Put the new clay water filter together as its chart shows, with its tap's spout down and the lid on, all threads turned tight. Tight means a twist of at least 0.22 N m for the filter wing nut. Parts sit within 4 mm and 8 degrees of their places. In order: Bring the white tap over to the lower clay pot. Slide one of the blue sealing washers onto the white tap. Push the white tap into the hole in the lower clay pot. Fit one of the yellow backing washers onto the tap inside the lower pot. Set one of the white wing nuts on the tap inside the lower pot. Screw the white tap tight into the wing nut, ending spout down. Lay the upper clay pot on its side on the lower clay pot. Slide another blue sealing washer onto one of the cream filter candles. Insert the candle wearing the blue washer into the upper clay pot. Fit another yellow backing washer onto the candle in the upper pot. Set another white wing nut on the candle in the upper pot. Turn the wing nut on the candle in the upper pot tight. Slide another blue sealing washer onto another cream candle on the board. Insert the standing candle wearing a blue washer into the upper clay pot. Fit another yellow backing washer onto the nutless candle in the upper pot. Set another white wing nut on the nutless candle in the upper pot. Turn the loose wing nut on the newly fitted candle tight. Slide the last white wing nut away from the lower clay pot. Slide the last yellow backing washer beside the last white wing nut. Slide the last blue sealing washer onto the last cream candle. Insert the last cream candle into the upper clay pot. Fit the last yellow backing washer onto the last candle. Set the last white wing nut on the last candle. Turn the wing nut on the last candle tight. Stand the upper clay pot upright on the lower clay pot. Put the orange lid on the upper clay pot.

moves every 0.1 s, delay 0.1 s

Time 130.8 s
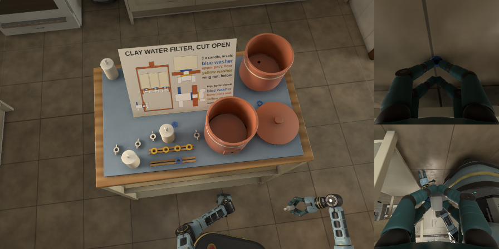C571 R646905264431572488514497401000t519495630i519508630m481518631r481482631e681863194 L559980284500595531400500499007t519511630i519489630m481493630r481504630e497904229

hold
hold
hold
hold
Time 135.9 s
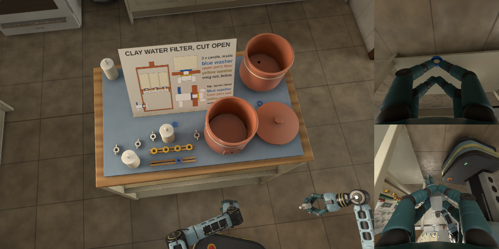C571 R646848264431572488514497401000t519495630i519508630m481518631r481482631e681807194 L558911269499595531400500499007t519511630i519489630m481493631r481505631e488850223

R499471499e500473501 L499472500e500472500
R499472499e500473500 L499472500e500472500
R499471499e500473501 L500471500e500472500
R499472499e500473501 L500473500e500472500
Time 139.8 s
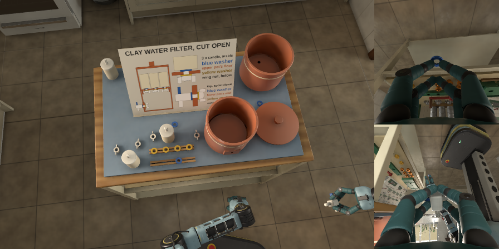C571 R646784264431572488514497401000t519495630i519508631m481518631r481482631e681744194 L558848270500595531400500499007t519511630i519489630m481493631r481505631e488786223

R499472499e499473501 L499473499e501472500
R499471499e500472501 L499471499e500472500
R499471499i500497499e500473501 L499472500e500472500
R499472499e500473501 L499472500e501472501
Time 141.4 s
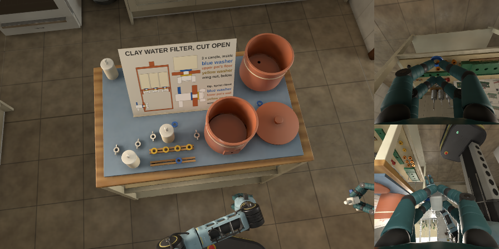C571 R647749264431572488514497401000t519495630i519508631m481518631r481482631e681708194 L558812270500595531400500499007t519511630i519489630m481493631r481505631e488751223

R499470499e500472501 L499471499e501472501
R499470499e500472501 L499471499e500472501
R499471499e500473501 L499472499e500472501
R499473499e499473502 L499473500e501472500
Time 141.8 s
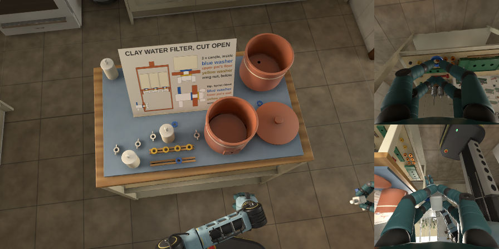C571 R647740264431572488514497401000t519495630i519508631m481518631r481482631e681699194 L558803270499595531400500499007t519511630i519489630m481493631r481505631e488742223

R499476499e499474502 L499476500e502472500
R498480500e499476502 L500480499e502474500
R498484499e499482502 L500485499e502481500
Re499489501 L500490499e501488500
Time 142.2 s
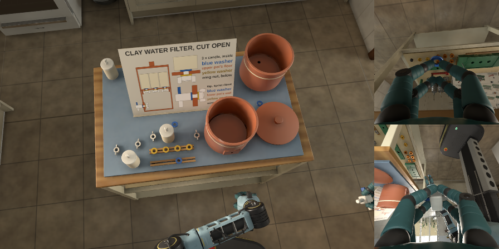C571 R647732264431572488514497401000t519495630i519508631m481518631r481482631e681690194 L558796270499595531400500499007t519511630i519489630m481493631r481505631e488733223

R499494499
hold
hold
R497498499 L499498500500500499500
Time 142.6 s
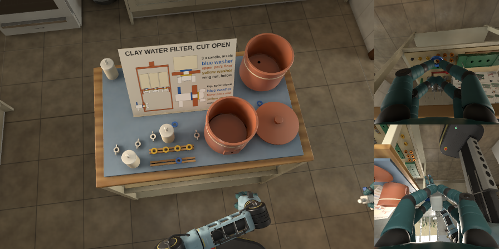C571 R647730264431572488514497401000t519495630i519508631m481518631r481482631e681687194 L558793270499595531400500499007t519511630i519489630m481493631r481505631e489730223

R491498500500502500500 L500491501500501497500
R481497501500505499500 L501482503499503493500
R463495504500510499500 L504466506498505488500
R447492506500514499500 L506451509497508482500
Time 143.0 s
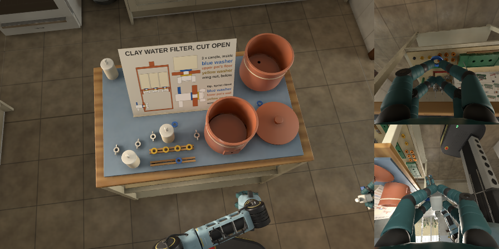C571 R644729265431572490511497401000t519495630i519508631m481518631r481482631e681687194 L559790270504595530400504500007t519511630i519489630m481493631r481505631e487730223

R434490508500518499500 L508438511496510477500t500495498i500508496m500509495r500490495
R427489509500520500500 L509430513496511474500t500494498i500510496m500511495r500488494
R423489509501521500500 L510427514496512473500t500493497i500512495m500513494r500487493
R422489509501522501500 L511425515497512473500t500491497i500514494m500515493r500485492
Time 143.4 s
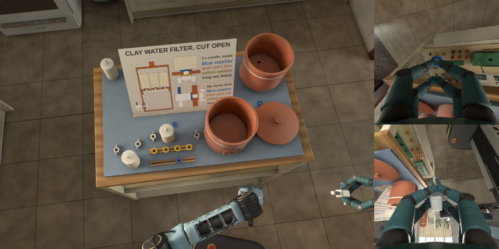C571 R623727268432574503492497400000t519495630i519508631m481518631r481482631e681688192 L562771274529592524404528510007t519512630i519489630m481493630r481505631e479726225

R425489509501521502500 L512425515497512472500t500490496i500516493m500517492r500483491
R430490508501520503500i500497498 L512425514497512472500t500489495i500516492m500517491r500482490
R443491506501516503500 L512425514497512471500
R458493504501511502500 L511426514498512472500e497493511
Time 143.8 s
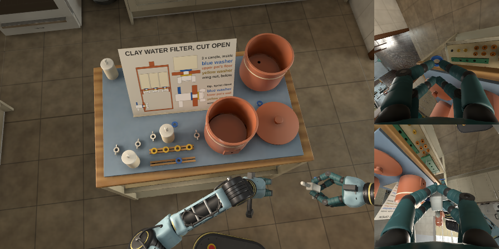C571 R600725272434573518470497405000t519495630i519508630m481518631r481482631e679691197 L567748278558580516419555520007t519511630i519489630m481494630r481504630e472721229

R476495502i500497499 L511429514498511472500
R489497500501503501500 L511434513498510474500
L509447510498508479500
L507461507499506485500
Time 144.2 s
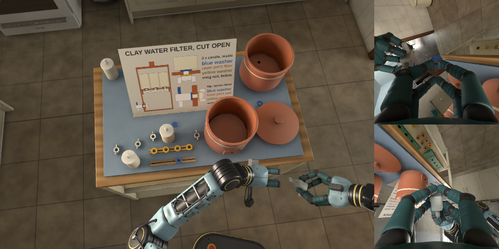C571 R592723273435572524463497407000t519495630i519508630m481518631r481482631e676694201 L571725282580560505441576526007t519511630i519488630m481494630r481504630e472719233

L504477504499503491500
R499499499 L501489502500502495500t500492496i500514493m500514492r500485492
Lt500496498i500508496m500509495r500491495
Lt500497499i500507497m500507497r500493496
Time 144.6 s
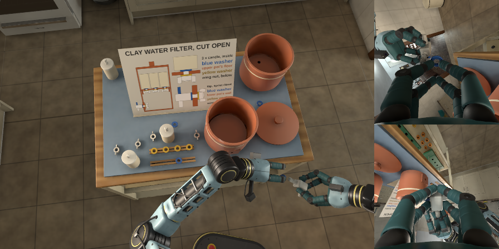C571 R592723273435572524463497407000t519495630i519508630m481518631r481482631e676694201 L572718284585552502450582528007t519511630i519488630m481493630r481504630e474719235

hold
Li500506498
hold
hold
L500499498
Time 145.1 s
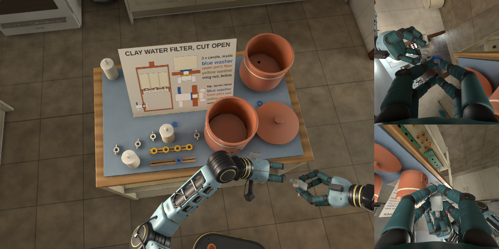C571 R592723273435572524463497407000t519495630i519508630m481518631r481482631e676694201 L572717284586551501450582528007t519512630i519489630m481493630r481505630e474719235

hold
hold
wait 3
Ri500496498 B502501500
B503503500
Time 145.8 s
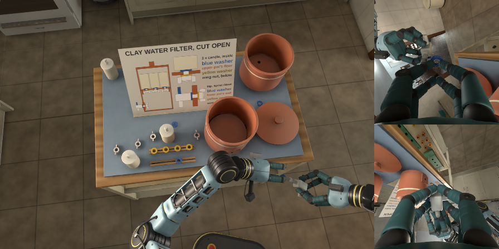C571 R592723273435572524463497407000t519495630i519508630m481518631r481482631e676694201 L572717284586551501450582528007t519512630i519489630m481493630r481505630e474719235

Ri500496499 B504504500
B505505500
B506506500
B506506500
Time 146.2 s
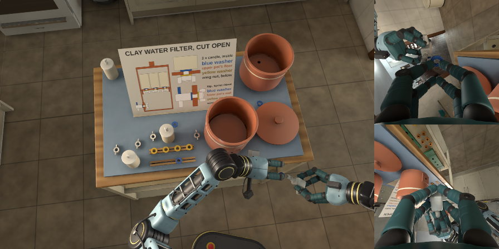C571 R591723275434572524463497407000t519495630i519508631m481518631r481482631e675694203 L571717286586551501450582528007t519512630i519489630m481493630r481505630e473719237

B507507500
B507507500
B508507499
B508507500
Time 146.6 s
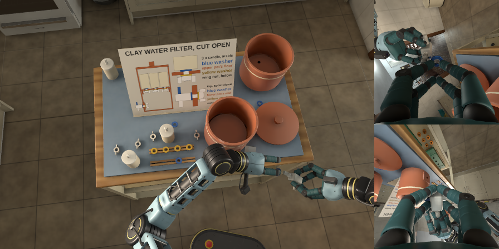C571 R589723278435572524463497407000t519495630i519508631m481518631r481482631e673694206 L569717289586551501450582528007t519512630i519489630m481493630r481505630e470719240

B508508500
B507508500
B507507499
B506506500
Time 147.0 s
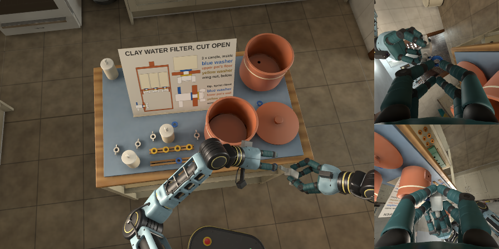C571 R586723282435572524463497407000t519495630i519508631m481518631r481482631e670694210 L566717293586551501450582528007t519512630i519489630m481493630r481505630e468719244

B505505500
B505504500
B504503500
B503503500
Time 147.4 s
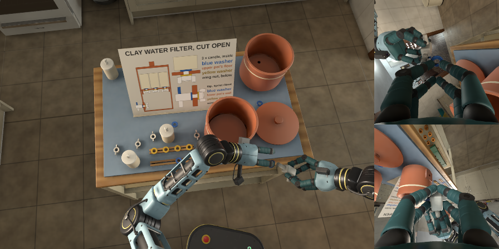C571 R585723285435572524463497407000t519495630i519508631m481518631r481482631e669694212 L565717296586551501450582528007t519512630i519489630m481493630r481505630e466719246

hold
L499499498
B501501500
B502502500
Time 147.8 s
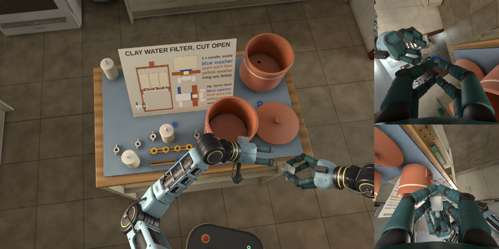C571 R584723285435572524463497407000t519495630i519508631m481518631r481482631e668694213 L564717296586551501450582528007t519512630i519489630m481493630r481505630e466719247

B503503500
B504504500
B505505500
B506506500
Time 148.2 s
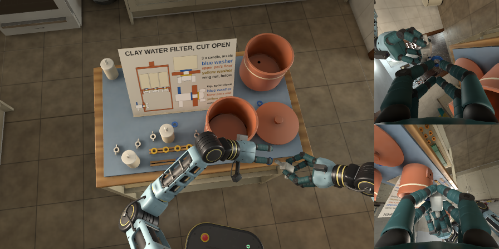C571 R583723287435572524463497407000t519495630i519508631m481518631r481482631e667694214 L563717298586551501450582528007t519512630i519489630m481493630r481505630e465719249

B507507500
B508507500
B508507500
B508507499
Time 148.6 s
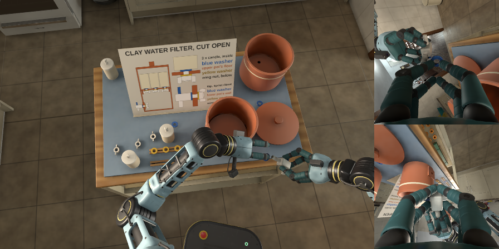C571 R581723290435572524463497407000t519495630i519508631m481518631r481482631e665694218 L561717301586551501450582528007t519512630i519489630m481493630r481505630e463719252

Ri500497498 B507508499
B507508500
B507507500
B507506500
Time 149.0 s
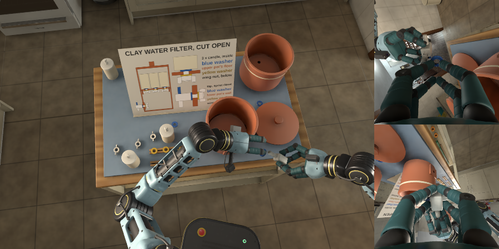C571 R579723294435572524463497407000t519495630i519508630m481518631r481482631e663694221 L559717305586551501450582528007t519512630i519489630m481493630r481505630e460719256

B506505500
B504504500
B503503500
B502503500
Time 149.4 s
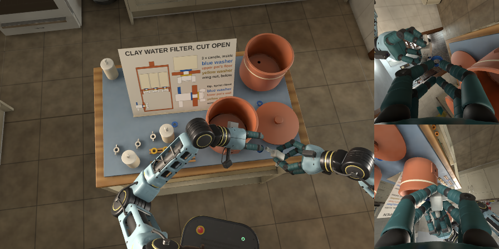C571 R577723297435572524463497407000t519495630i519508630m481518631r481482631e661694224 L557717308586551501450582528007t519512630i519489630m481493630r481505630e459719259

hold
B501501500
B502501500
B503502500
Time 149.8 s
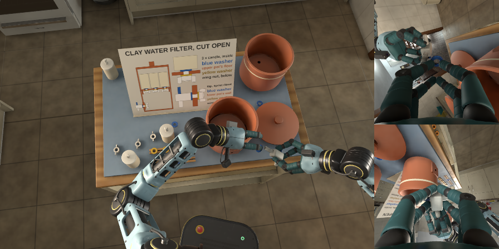C571 R577723297435572524463497407000t519495630i519508630m481518631r481482631e661694225 L557717308586551501450582528007t519512630i519489630m481493630r481505630e458719259

B503503500
B504504500
B505505500
B507506500
